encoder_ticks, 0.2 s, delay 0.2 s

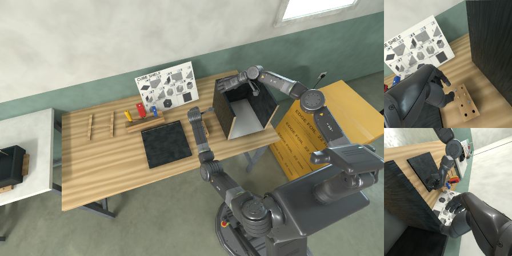R joints 104 5 -123 37 -26 45 93, 700 -15 1106, 50 -1 -87, 2 100 0, 41, tips 15 19 124, 21 75 125, 4 75 125, -12 77 122, -28 79 109. L joints 53 8 -15 53 28 -67 6, 680 159 927, -3 -25 -97, -100 8 1, 7, tips 16 -31 123, 16 -62 124, 6 -44 74, -10 -40 65, -21 -39 59. Torso joints 359. Base. Camera 8 461 2033, 48 -18 -86, -37 -93 -2
3235,2105,649,2469,1751,2565,3101,41,15,19,124,21,75,125,4,75,125,-12,77,122,-28,79,109,2655,2136,1882,2651,2366,1291,2121,7,16,-31,123,16,-62,124,6,-44,74,-10,-40,65,-21,-39,59,359,0,0,2048

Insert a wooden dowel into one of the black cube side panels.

3228,2110,648,2485,1747,2544,3099,44,15,17,125,21,76,125,4,76,125,-12,77,122,-28,79,109,2625,2127,1887,2581,2377,1388,2077,0,17,-53,117,19,-41,117,6,-44,71,-10,-41,64,-21,-40,57,359,0,0,2048
